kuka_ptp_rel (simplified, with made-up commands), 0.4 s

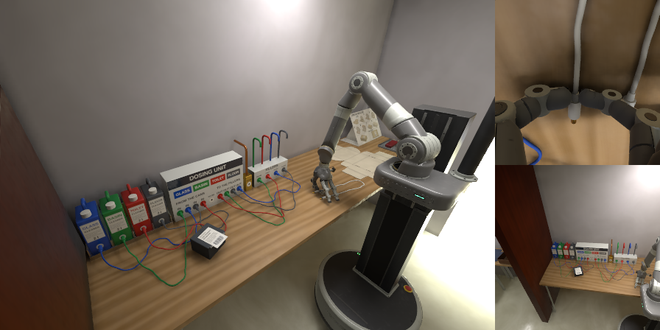R joints 101 51 12 122 -24 13 -154, 85 -405 6, 9 4 -99, 21 98 6, 7, tips 0 -19 158, 30 125 157, 0 12 160, -30 124 157. Torso joints 861. Base. Camera 1124 270 841, -51 -71 -48, -81 59 -1

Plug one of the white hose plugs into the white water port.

GRIP(0.0)
SET_thumb({thumb_x 0.0, thumb_y 2.8, thumb_z -3.1})
SET_index({index_x 0.0, index_y -7.3, index_z 6.2})
SET_middle({middle_x 0.0, middle_y -7.1, middle_z -5.8})
SET_ring({ring_x 0.0, ring_y -7.1, ring_z 6.1})
